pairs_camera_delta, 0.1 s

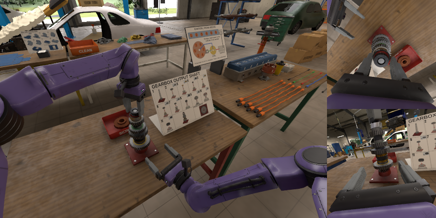R -24 189 580, -66 -49 57, 75 -41 52, 93. L -118 6 570, 0 79 62, -92 -24 30, 50. Base. Camera 619, 0 -79 -62

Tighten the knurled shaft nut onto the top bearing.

R: rotation rx=+0.1 ry=+0.0 rz=+0.0 | L: position x=+0 y=+0 z=+0 rotation rx=+0.0 ry=+14.6 rz=+11.4 grip=-40 | base forward=+0 left=+0 turn_left=+0.0
